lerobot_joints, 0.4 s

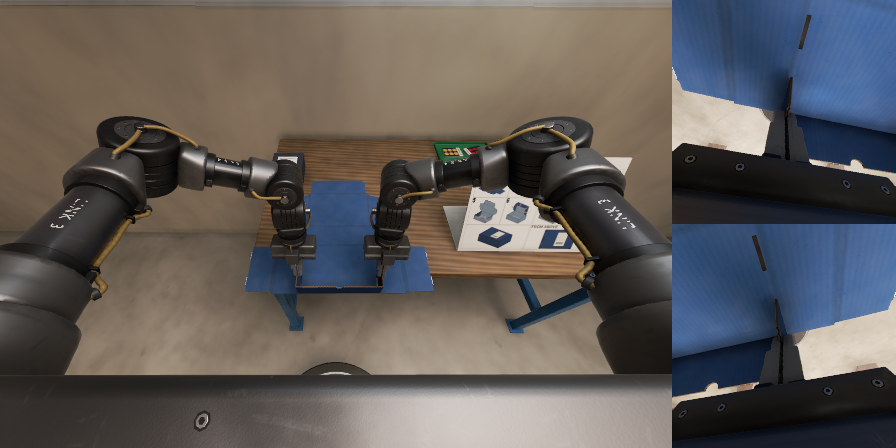R joints 83 15 -115 96 -66 4 -9, 424 -128 68, -24 1 -97, -1 -100 0, 2. L joints 83 12 -115 94 -67 5 -9, 427 107 68, -23 1 -97, -2 -100 0, 2. Torso joints 845. Base. Head 0 54. Camera 124 0 711, 59 0 -81, 0 -100 0
{"right_j1.pos": 83.2, "right_j2.pos": 15.2, "right_j3.pos": -115.2, "right_j4.pos": 96.4, "right_j5.pos": -65.7, "right_j6.pos": 4.3, "right_j7.pos": -8.8, "right_grip.pos": 2, "left_j1.pos": 83.0, "left_j2.pos": 11.7, "left_j3.pos": -114.8, "left_j4.pos": 94.1, "left_j5.pos": -66.5, "left_j6.pos": 4.5, "left_j7.pos": -9.0, "left_grip.pos": 2, "t1.pos": 845.1, "forward.pos": 0.0, "left.pos": 0.0, "turn_left.pos": 0.0, "pan.pos": -0.1, "tilt.pos": 54.1}

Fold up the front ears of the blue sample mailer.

{"right_j1.pos": 81.7, "right_j2.pos": 22.9, "right_j3.pos": -112.8, "right_j4.pos": 104.2, "right_j5.pos": -61.9, "right_j6.pos": -3.1, "right_j7.pos": 4.9, "right_grip.pos": 36, "left_j1.pos": 81.0, "left_j2.pos": 19.4, "left_j3.pos": -111.6, "left_j4.pos": 101.9, "left_j5.pos": -63.5, "left_j6.pos": -3.2, "left_j7.pos": 5.4, "left_grip.pos": 36, "t1.pos": 845.1, "forward.pos": -0.1, "left.pos": 0.0, "turn_left.pos": 0.0, "pan.pos": -0.2, "tilt.pos": 54.1}
